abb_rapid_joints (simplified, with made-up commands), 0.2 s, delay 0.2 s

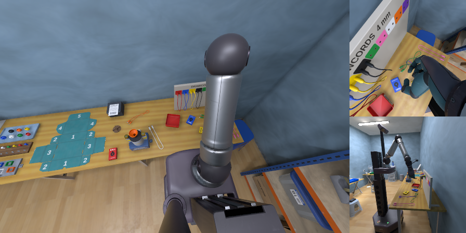R joints 2 36 -29 112 48 27 25, 495 -151 238, 24 55 -80, 15 -84 -53, 10, tips 18 29 106, 17 65 108, 6 44 74, -10 40 66, -22 39 59. Torso joints 792. Base. Camera 10 147 902, 51 -5 -86, -10 -99 0
MoveAbsJ [1.8,35.8,-29.3,111.8,48.2,27.1,24.9], v10, fine, tool0;
g_MoveTo 9.7;
Set_thumb [17.6,29.5,106.3];
Set_index [17.5,64.7,107.8];
Set_middle [6.4,43.7,74.4];
Set_ring [-9.6,39.9,65.6];
Set_little [-21.5,39.1,59.4];
Set_torso [791.9];
Set_base [0.0,0.0,0.0];

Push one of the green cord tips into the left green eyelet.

MoveAbsJ [31.2,42.5,3.6,112.2,58.2,3.4,-22.3], v800, fine, tool0;
Set_thumb [17.7,29.0,106.3];
Set_index [17.7,64.9,108.0];
Set_middle [6.3,44.0,74.7];
Set_ring [-9.7,39.8,65.6];
Set_little [-21.1,39.1,58.8];
